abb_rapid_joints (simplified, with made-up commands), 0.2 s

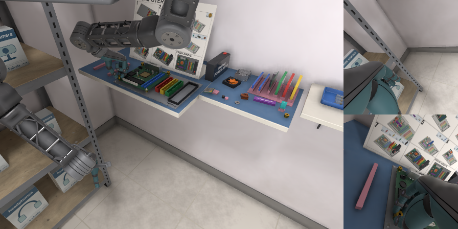R joints 34 -5 -85 72 3 -102 122, 389 84 912, 0 0 -100, 71 -70 -1, 4, tips 15 39 123, 26 56 125, 6 59 125, -10 42 57. L joints -9 7 -83 45 -47 -63 145, 75 113 632, -1 0 -100, -88 -48 1, 96, tips 15 12 123, 21 -106 124, 4 -106 125, -13 -107 122. Torso joints 576. Camera -371 -267 1364, 76 11 -64, 15 -99 0
T_ROB_R: MoveAbsJ [33.8,-5.1,-85.1,71.5,3.0,-101.9,122.3], v10, fine, tool0;
T_ROB_R: g_MoveTo 3.7;
T_ROB_R: Set_thumb [15.2,38.8,122.9];
T_ROB_R: Set_index [25.8,55.6,124.8];
T_ROB_R: Set_middle [6.3,59.4,124.9];
T_ROB_R: Set_ring [-9.9,41.7,57.1];
T_ROB_L: MoveAbsJ [-8.7,7.4,-82.6,44.6,-47.5,-63.1,144.8], v10, fine, tool0;
T_ROB_L: g_MoveTo 96.0;
T_ROB_L: Set_thumb [15.0,12.0,123.1];
T_ROB_L: Set_index [21.1,-105.7,124.2];
T_ROB_L: Set_middle [4.0,-106.2,125.3];
T_ROB_L: Set_ring [-12.6,-106.9,121.5];
Set_torso [576.4];

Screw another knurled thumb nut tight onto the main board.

T_ROB_R: MoveAbsJ [34.6,-2.1,-87.0,75.4,2.8,-99.5,118.4], v80, fine, tool0;
T_ROB_R: g_MoveTo 4.9;
T_ROB_R: Set_thumb [15.2,36.7,123.0];
T_ROB_R: Set_index [25.8,57.6,124.8];
T_ROB_R: Set_middle [5.2,61.4,124.9];
T_ROB_R: Set_ring [-9.9,41.3,58.4];
T_ROB_L: MoveAbsJ [-8.7,7.2,-82.6,44.3,-47.5,-63.0,144.9], v10, fine, tool0;
